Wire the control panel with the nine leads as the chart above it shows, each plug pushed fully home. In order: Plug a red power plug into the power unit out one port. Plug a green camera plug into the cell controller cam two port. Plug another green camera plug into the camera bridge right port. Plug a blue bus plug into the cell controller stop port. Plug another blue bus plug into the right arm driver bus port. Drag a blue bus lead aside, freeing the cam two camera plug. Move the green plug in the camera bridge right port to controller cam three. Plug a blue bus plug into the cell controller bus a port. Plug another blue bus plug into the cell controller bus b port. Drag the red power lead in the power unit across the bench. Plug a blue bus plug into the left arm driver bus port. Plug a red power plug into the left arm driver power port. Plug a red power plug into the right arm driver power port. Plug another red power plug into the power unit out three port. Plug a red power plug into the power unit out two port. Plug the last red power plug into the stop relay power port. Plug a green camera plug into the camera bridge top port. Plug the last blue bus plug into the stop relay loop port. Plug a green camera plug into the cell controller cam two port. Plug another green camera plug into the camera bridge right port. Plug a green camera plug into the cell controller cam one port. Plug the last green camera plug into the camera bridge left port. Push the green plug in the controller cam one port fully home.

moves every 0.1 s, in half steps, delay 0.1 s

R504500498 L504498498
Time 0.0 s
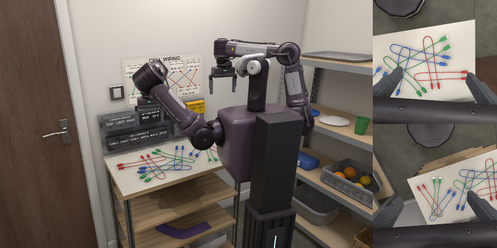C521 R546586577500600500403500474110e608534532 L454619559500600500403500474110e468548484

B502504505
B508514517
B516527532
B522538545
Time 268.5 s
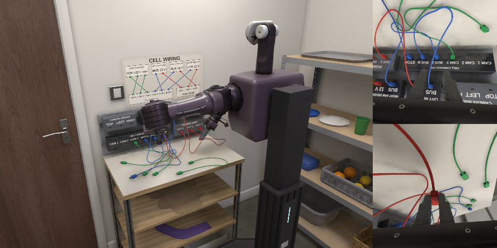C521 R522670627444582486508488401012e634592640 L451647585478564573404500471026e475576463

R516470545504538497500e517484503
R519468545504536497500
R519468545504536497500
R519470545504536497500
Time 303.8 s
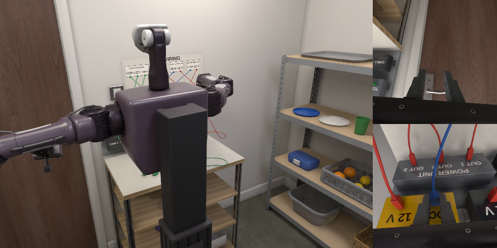C521 R511647680476587544412499452015e547579579 L343647524478565573404500471031e369578402

hold
R489498519
R489498519
hold
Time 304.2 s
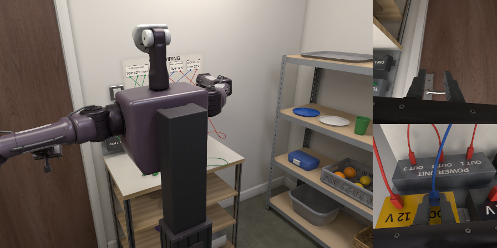C521 R510647681476587543412499452015e545579579 L343647524478565573404500470031e369578403

hold
hold
R495498504
R500498496
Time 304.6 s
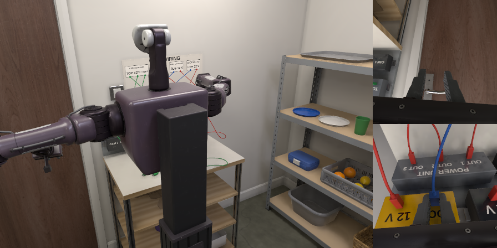C521 R510647681476587544412500452015e546579579 L343647524478565573404500470031e369578403

R501498494503500502500
hold
hold
R499498495
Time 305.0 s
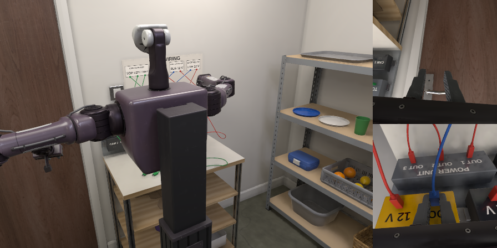C521 R510647681475586545412500452015e550580578 L343647524478565573404500470031e369578402

hold
R499498495500500500514
hold
R501498494
hold
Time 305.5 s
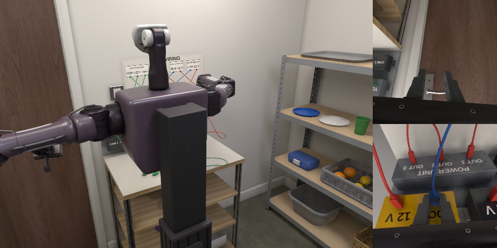C521 R510647681475585546412500453015e551580578 L343647524478565573404500470031e369578402

hold
hold
R502496497
R506490485
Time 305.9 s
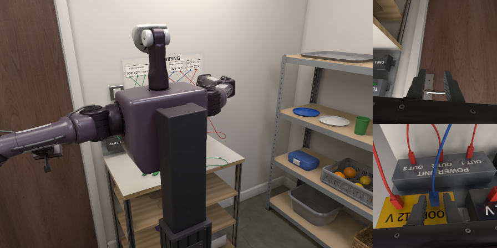C521 R510647680475586545412500453029e551580577 L343647524478565573404500470031e369578402

R514480471
R525476452
R534476436
R539484423500498500500
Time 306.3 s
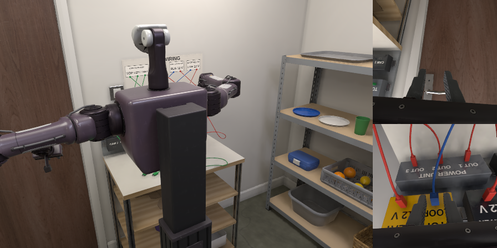C521 R514643673476586546412500453029e564579571 L343647524478565573404500471031e369578402

R536494417500496500500
R523504419500490500500
R504508424499482502500
R480514434499474502500
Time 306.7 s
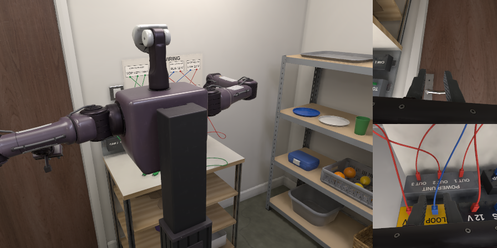C521 R521642656473585545415500448029e578579559 L343647524478565573404500471031e369578402

R465518441500468500500
R455520445500464500500
R452522447499462502500
R450522446499460502500
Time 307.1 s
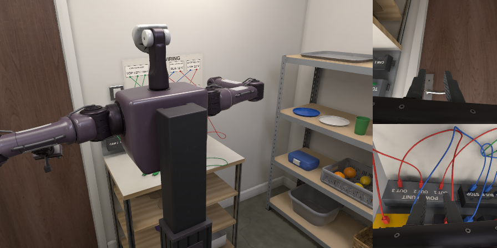C521 R513647643463585537430500429029e581579556 L343647524478565573404500470031e369578402

R450520446500460500500
R451518449500462500500
R452520447500462500500e493498512
R450522446502462501500
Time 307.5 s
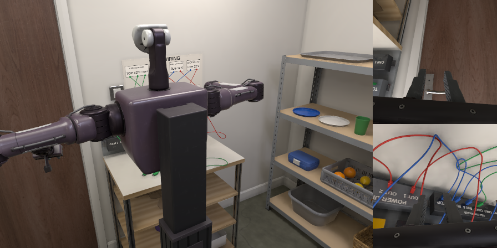C521 R502652632454585524454500411029e580579557 L343647524478565573404500471031e369578402

R449520448501462503500
R453522446499462502500
R452520447500462500500
R452522447500462500500
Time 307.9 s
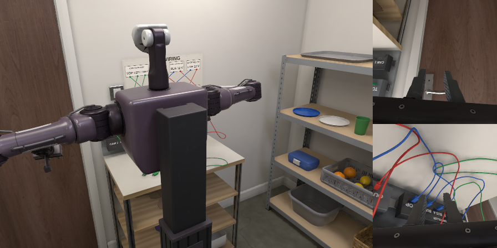C521 R491656620448585510482500402029e577580560 L343647524478565573404500470031e369578402

R452522447500462500500
R452520447499462502500
R452520447499462502500
R452520447500462500500e461502533
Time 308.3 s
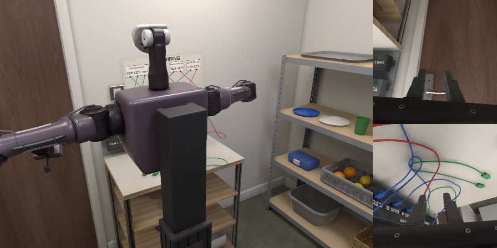C521 R480662609447584494511500401029e571582566 L343647524478565573404500470031e369578402

R452520447500462500500
R451520449501462503500
R453522448499462502500
R452520447500462500500
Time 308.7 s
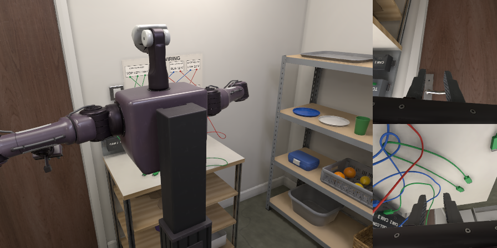C521 R469667598450584479539500408029e562584572 L343647524478565573404500471031e369578402

R452520447500462500500
R452522447500462500500
R452522447500462500500
R452520447500462500500
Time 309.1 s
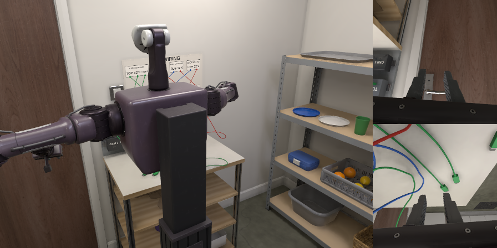C521 R458671586459584465564500423029e548586578 L343647524478565573404500470031e369578402

R453520448499462502500e424502521
R454522451499464502500
R459526454500468500500
R467532461502476501500
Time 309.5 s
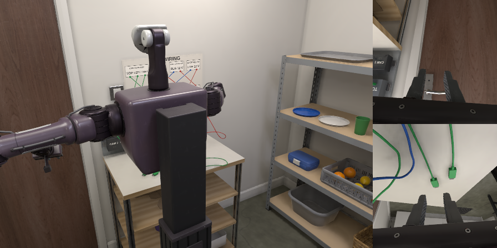C521 R448677575470584454583500444029e532587581 L343647524478565573404501470031e369578402

R478538469502482501500
R489536480
R494530490500498500500
R500516496
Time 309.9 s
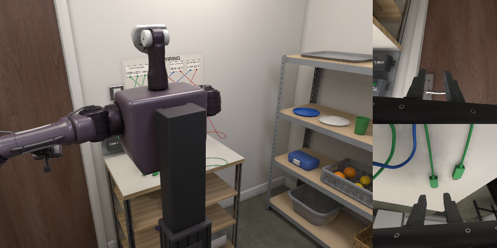C521 R443685569475584452589500454029e524591581 L343647524478565573404501470031e369578402

hold
R503498499
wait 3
R504500500
hold
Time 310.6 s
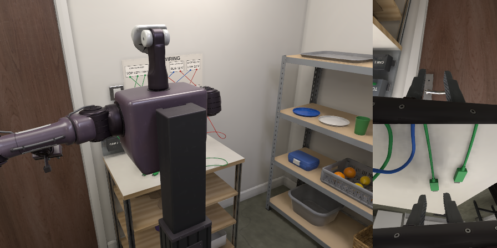C521 R443686569475584452589500454029e524592581 L343647524478565573404501470031e369578402

hold
R503498499
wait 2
R500508496
R497518489
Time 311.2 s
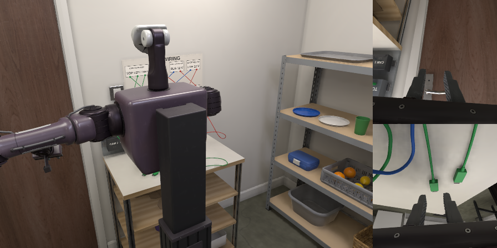C521 R443686569475584452589500454029e524592581 L343647524478565573404501471031e369578402

R495526484
R494530483
R495530485
R496526491502500501500
